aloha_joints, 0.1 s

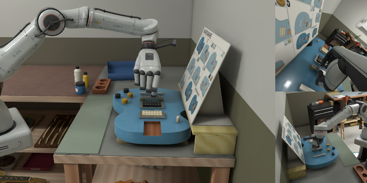R joints 14 42 60 -71 114 78, 655 -281 88, 0 0 -100, -60 -80 0, 7, tips 24 47 154, 25 87 157, 9 62 105, -14 57 94, -30 55 85. Torso joints 429. Base. Camera -5 -1145 512, 52 78 -35, 83 -56 0
[0.241, 0.738, 1.052, -1.245, 1.989, 1.366, 0.05, 0.024, 0.047, 0.154, 0.025, 0.087, 0.157, 0.009, 0.062, 0.105, -0.014, 0.057, 0.094, -0.030, 0.055, 0.085, 0.429, 0.000, 0.000, 0.000]

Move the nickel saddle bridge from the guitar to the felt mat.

[0.241, 0.741, 1.067, -1.233, 1.965, 1.389, 0.04, 0.024, 0.048, 0.154, 0.025, 0.085, 0.157, 0.009, 0.062, 0.106, -0.014, 0.057, 0.094, -0.029, 0.055, 0.084, 0.429, 0.000, 0.000, 0.000]
